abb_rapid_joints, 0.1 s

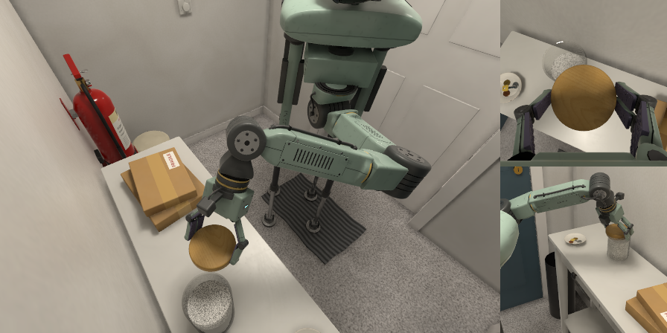R joints -24 101 69 102 -79 -91 125, 753 -270 185, 48 -20 -86, -40 -92 0, 98. Torso joints 577. Camera 963 -165 682, -67 -9 -74, -15 99 1
MoveAbsJ [-24.0,101.1,69.0,102.3,-79.4,-90.6,124.9], vmax, fine, tool0;
g_MoveTo 97.8;
Set_torso [576.6];

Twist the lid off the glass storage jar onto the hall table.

MoveAbsJ [-25.0,99.0,70.1,110.1,-78.2,-91.2,118.7], vmax, fine, tool0;
g_MoveTo 88.6;
